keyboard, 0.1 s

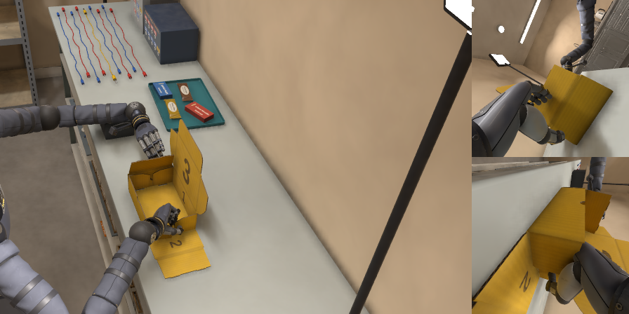R -46 1232 1125, 74 59 31, -39 0 92, 0, tips 12 35 107, 20 49 107, 7 45 58, -10 43 56, -22 42 50. L -154 1169 1365, 56 59 -59, 3 69 72, 70, tips 15 -4 125, 20 -90 126, 4 -89 125, -13 -90 122, -27 -88 109. Base. Camera 1260, 7 64 77, 99 -10 0

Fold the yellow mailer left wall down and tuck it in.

L> d4 f4 s9 k1 l1
